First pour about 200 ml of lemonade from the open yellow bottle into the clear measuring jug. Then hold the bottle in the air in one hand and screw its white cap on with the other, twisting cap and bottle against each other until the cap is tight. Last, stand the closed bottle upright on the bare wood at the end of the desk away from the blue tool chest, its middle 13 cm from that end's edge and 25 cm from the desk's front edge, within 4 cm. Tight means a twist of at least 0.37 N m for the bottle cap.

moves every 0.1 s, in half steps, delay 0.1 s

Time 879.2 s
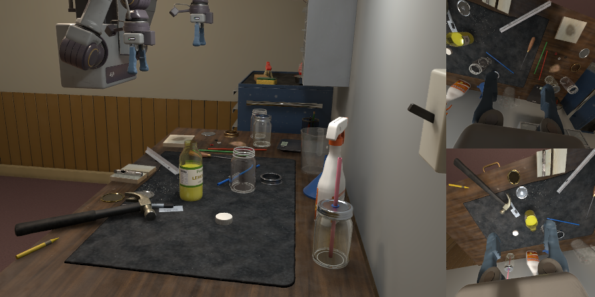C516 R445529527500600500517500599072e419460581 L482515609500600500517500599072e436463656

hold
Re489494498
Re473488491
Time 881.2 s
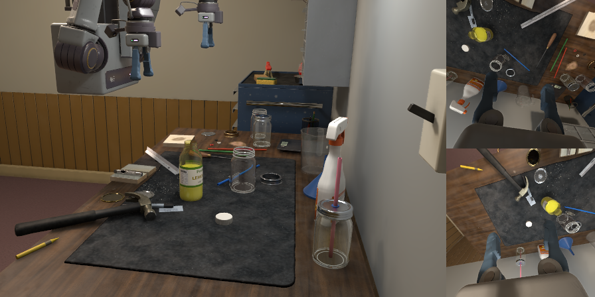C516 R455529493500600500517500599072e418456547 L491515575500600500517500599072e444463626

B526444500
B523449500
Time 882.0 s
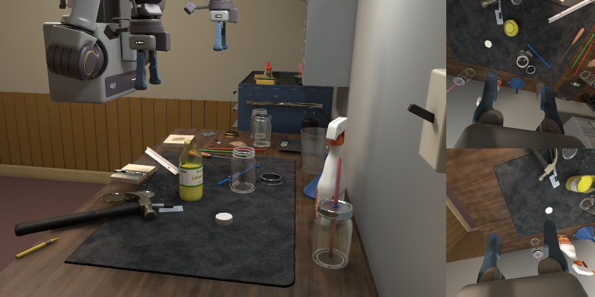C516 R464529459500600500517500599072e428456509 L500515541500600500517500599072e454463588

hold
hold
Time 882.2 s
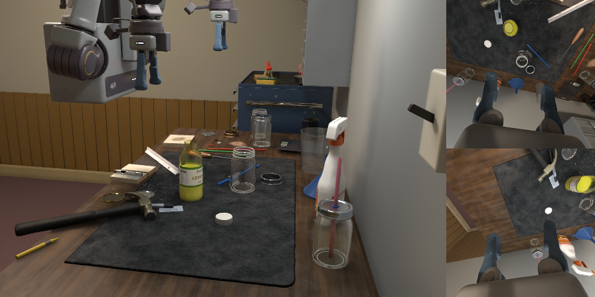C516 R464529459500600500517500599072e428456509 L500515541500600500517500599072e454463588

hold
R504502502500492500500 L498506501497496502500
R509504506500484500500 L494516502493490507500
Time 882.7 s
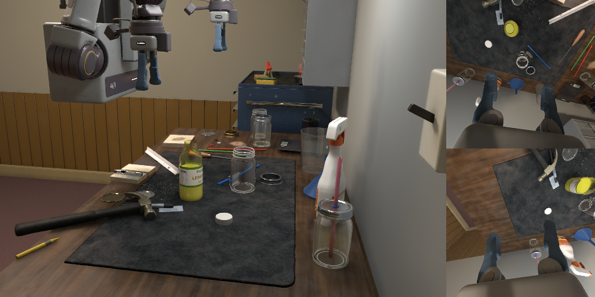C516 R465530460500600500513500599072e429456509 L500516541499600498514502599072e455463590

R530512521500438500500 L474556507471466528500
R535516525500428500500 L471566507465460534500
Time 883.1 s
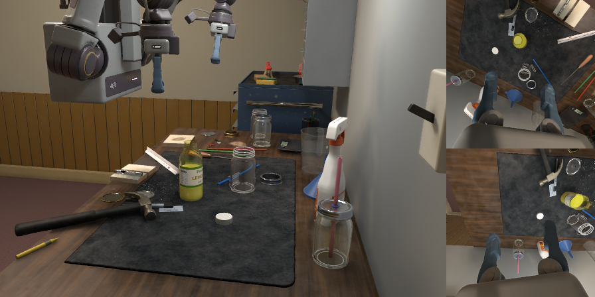C516 R469532463500600500480500598072e432457510 L496525542486597481495518598072e467466604

R540516526500422500500 L469570508460456537500
R539518527502422499500 L470570509460454537500
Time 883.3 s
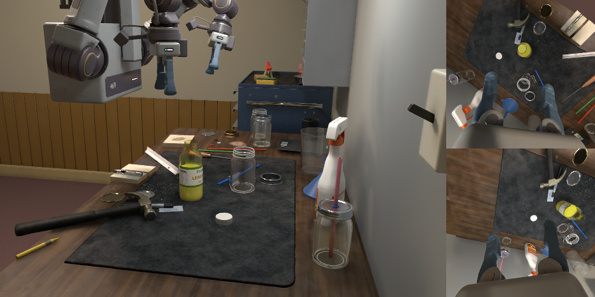C516 R473533465500600500457500590072e434458511 L493531543479592468480528594072e475472615

R539518527502420499500 L470570509460454537500
R539518527500420500500 L470570509460454537500
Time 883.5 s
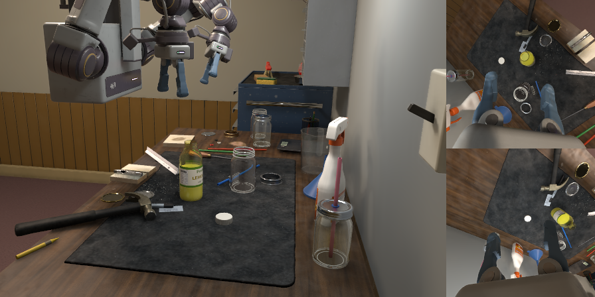C516 R476535468500600500437500578072e437460512 L491537543475585454464536586072e481481625

R539516527500420500500e519510504 L472570508460456537500
R540516526500420500500e517510501 L472568508460456537500
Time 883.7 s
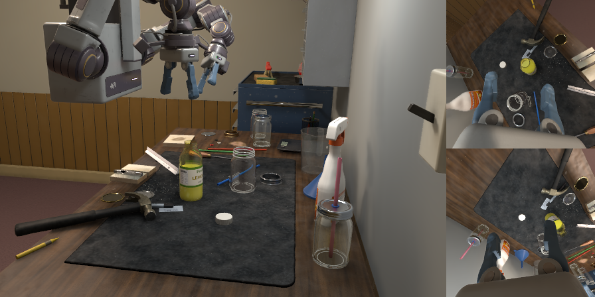C516 R479536470499600500421500561072e439461512 L488543544473576441449541576072e483490634

R539516527502420499500e512506497 L472568508461454539500
R539518527502420499500e514508496 L473568510461454539500
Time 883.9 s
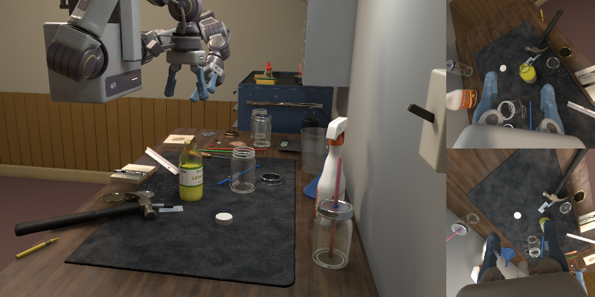C516 R483537473499600500408499540072e441462513 L486549545474566429436543563072e484499641

R539518527501422497500e519510500 L473570510460454537500
R540516526499422498500e521512503 L473570510460456537500
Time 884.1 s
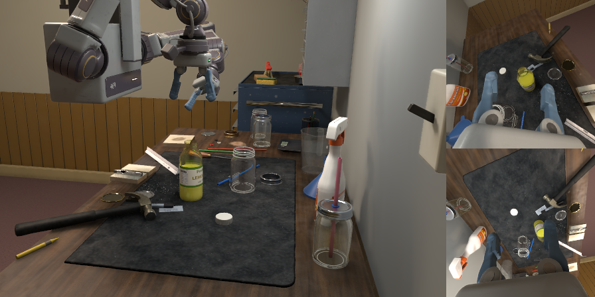C516 R486539475499600500401499517072e442462512 L483555545478554419423541549072e483508648

R540516526499422498500e519510500 L474570512460456537500
R540516526500420500500e521512499 L475572513460454537500
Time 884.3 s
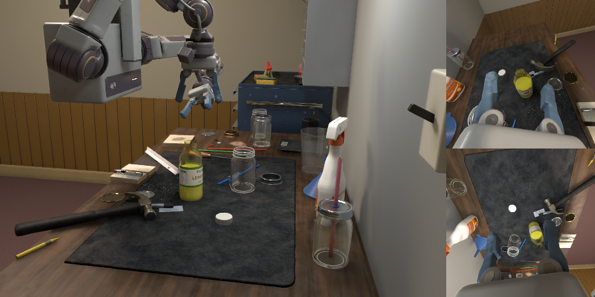C516 R490540477500600500400500494072e444463513 L481561546484542410413537533072e481517652

R539516527500420500500 L476572515460454537500
R539516527500420500500e523516499 L478572514461454536500
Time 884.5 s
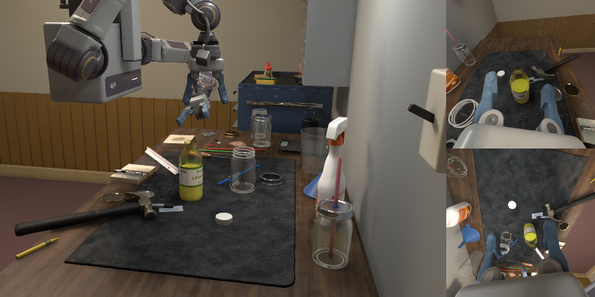C516 R494542480500600500407500464072e447465512 L478568547495526404405528513072e476531656

R539518527502420499500e521514496 L481572512463456535500
R540516526502422499500e521516496 L483572506467460530500
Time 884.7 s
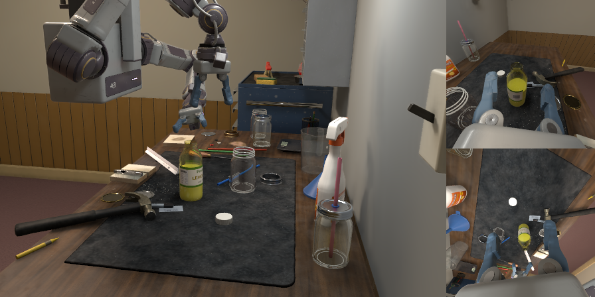C516 R497544483500600500418499443072e449466512 L477574548505515401402518497072e473540656

R537516524502428499500e517514494 L487570494473468524500
R533514522500438500500e514512496 L491568482479476518500
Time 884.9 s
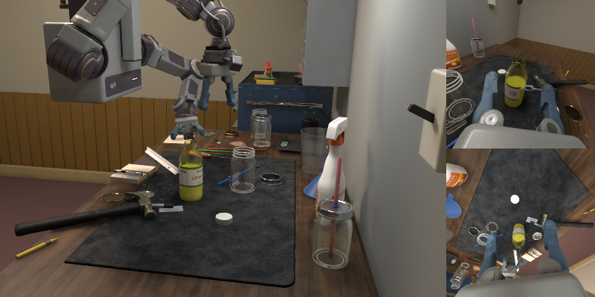C516 R500545484500600500429500429072e450467512 L476579549514508401401510487072e471544655

R522510517500452500500 L498560471486484511500
R516506511499466498500 L504550465
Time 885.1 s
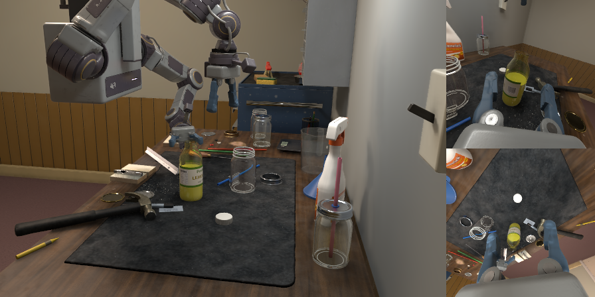C516 R503546487499600500445500416072e451468512 L475585548521502402402503479072e469552652

L507536470
L505524478
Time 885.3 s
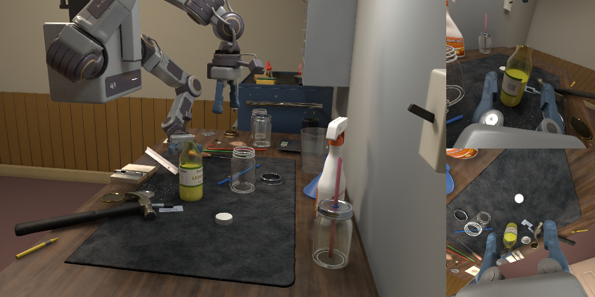C516 R504547488499600500455500411072e452469512 L475590545524500403403500476072e469557648

L501514487
hold
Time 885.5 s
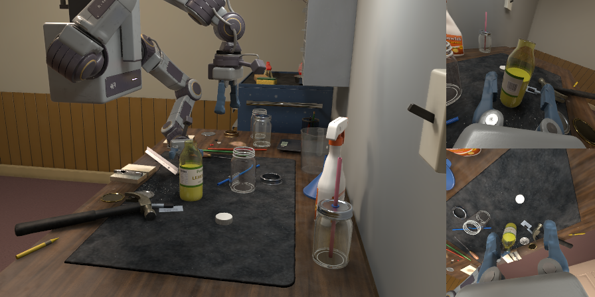C516 R505547488500600500458500409072e452469512 L476592543525499403403500475072e469560645

hold
hold
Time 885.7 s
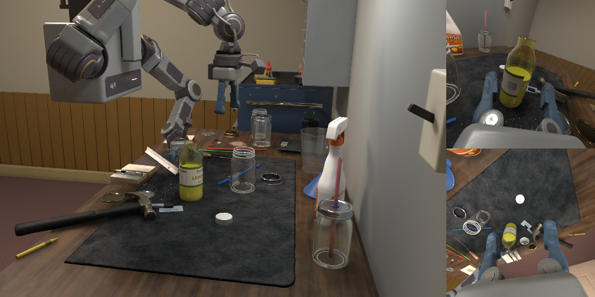C516 R505547488500600500458500409072e452469512 L476593542525500403403500475072e469560644

L503502493
L505502485
L511502469
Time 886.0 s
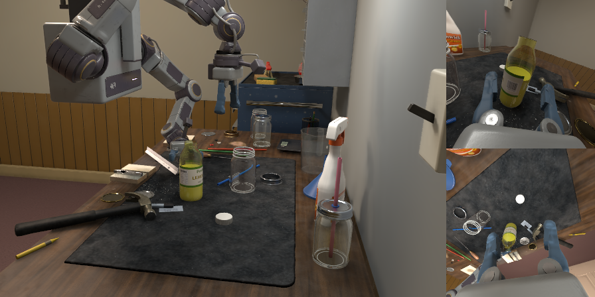C516 R505547488500600500458500409072e452469512 L476593542525500403403500475072e469560644

L513502454
L517504442
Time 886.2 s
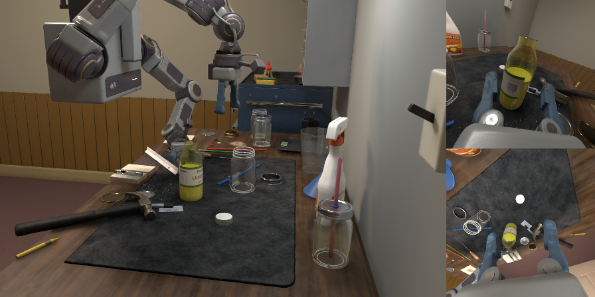C516 R505547488500600500458500409072e452469512 L477593539525500403403500475072e470562640

L518502434
L517500437
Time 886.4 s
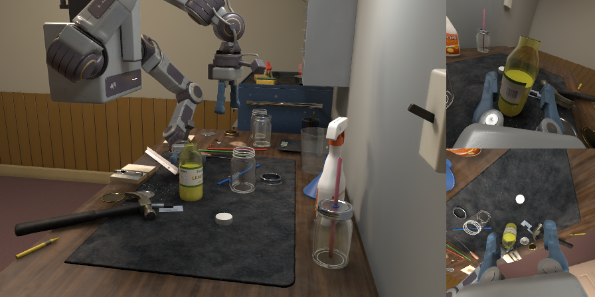C516 R505547488500600500458500409072e452469512 L478593535524500403403500476072e471562638

L512500445
L508500460
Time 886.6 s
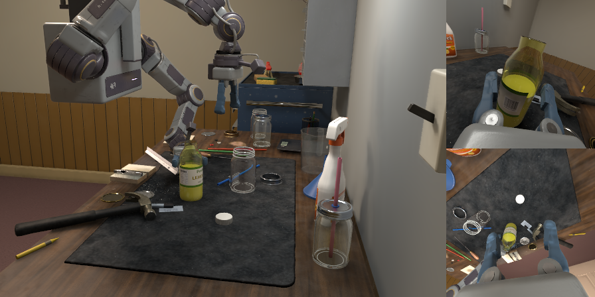C516 R505547488500600500458500409072e452469512 L480594529525499403403500475072e472564633

L506500475
L504500488
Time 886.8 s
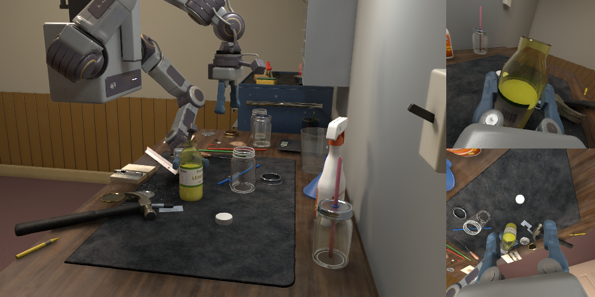C516 R505547488500600500458500409072e452469512 L481594524525500403403500475072e473565629

hold
hold
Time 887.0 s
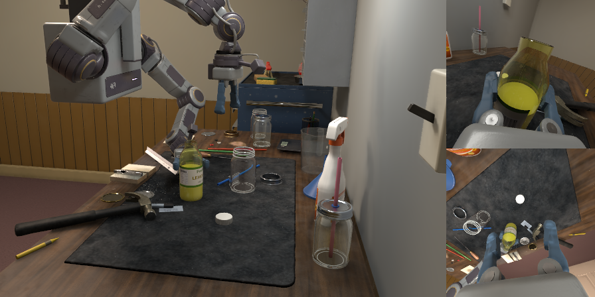C516 R505547488500600500458500409072e452469512 L481593524525500403403500475072e473565629

hold
L499500498500500500490
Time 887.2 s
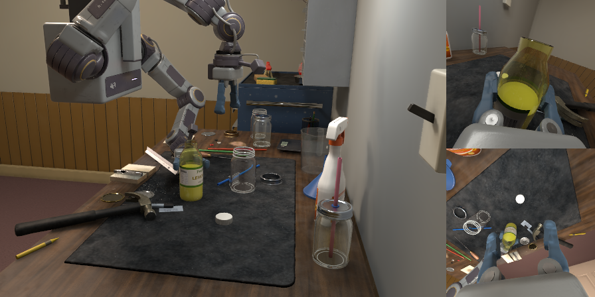C516 R505547488500600500458500409072e452469512 L481593523525500403403500475072e473565628

L499500498500500500490
L499500498500500500490
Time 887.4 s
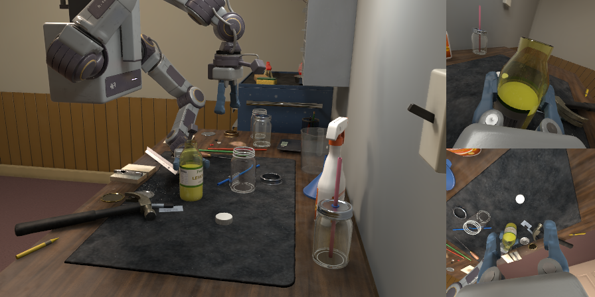C516 R505547488500600500458500409072e452469512 L481593523525500403403500475072e473565628

hold
hold
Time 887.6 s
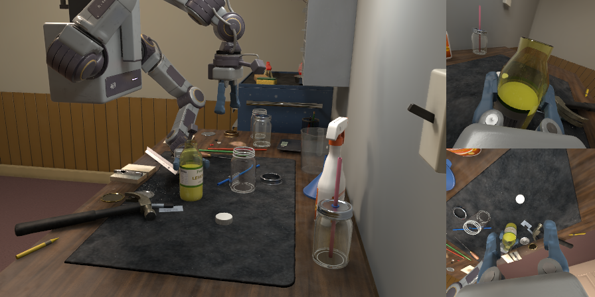C516 R505547488500600500458500409072e452469512 L481593523525500403403500475071e473565628

hold
L500502500500500500490
